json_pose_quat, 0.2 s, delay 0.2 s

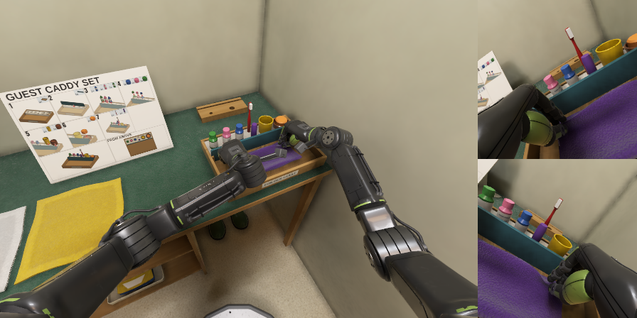R 669 -162 58, 28 28 -92, 83 40 38, 0, tips 14 37 125, 23 50 126, 3 50 125, -12 47 122, -27 49 109. L 591 7 55, 38 4 -93, -84 -41 -36, 1, tips 15 -36 125, 21 -51 126, 5 -52 126, -13 -47 122, -28 -49 110. Base. Head 0 48. Camera 103 -1 601, 67 0 -75, 0 -100 0
{"right": {"position": [0.669, -0.162, 0.058], "rotation": [0.049, 0.511, 0.836, 0.195], "gripper": 0.000, "thumb": [0.014, 0.037, 0.125], "index": [0.023, 0.050, 0.126], "middle": [0.003, 0.050, 0.125], "ring": [-0.012, 0.047, 0.122], "little": [-0.027, 0.049, 0.109]}, "left": {"position": [0.591, 0.007, 0.055], "rotation": [0.119, -0.827, 0.528, -0.152], "gripper": 0.001, "thumb": [0.015, -0.036, 0.125], "index": [0.021, -0.051, 0.126], "middle": [0.005, -0.052, 0.126], "ring": [-0.013, -0.047, 0.122], "little": [-0.028, -0.049, 0.110]}, "base": [0.000, 0.000, 0.000], "head": [-0.001, 0.839]}

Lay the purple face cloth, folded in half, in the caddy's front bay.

{"right": {"position": [0.671, -0.161, 0.054], "rotation": [0.058, 0.506, 0.835, 0.208], "thumb": [0.018, 0.059, 0.116], "index": [0.019, 0.037, 0.121], "middle": [0.005, 0.045, 0.123], "little": [-0.027, 0.050, 0.109]}, "left": {"position": [0.593, 0.008, 0.052], "rotation": [0.137, -0.825, 0.524, -0.163], "gripper": 0.000, "thumb": [0.017, -0.059, 0.117], "index": [0.020, -0.038, 0.120], "middle": [0.004, -0.046, 0.123], "ring": [-0.013, -0.046, 0.122]}}
